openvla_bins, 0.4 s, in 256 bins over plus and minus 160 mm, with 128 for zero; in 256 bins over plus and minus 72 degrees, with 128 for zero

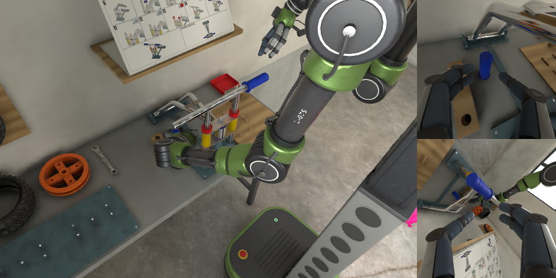R 186 -286 977, -51 85 12, 23 27 -94, 43, tips 0 -31 145, 12 30 147, -12 30 146. L -111 -25 1143, -23 -25 94, 97 -18 19, 44, tips 0 31 146, 12 -30 146, -12 -30 147. Base. Camera 960, 4 -64 -77

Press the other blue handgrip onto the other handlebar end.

128 128 128 128 128 128 88 128 128 128 128 128 128 128 128 128 121 122 152 128 127 128 85 128 128 128 128 129 128 128 129 128 128 128 128
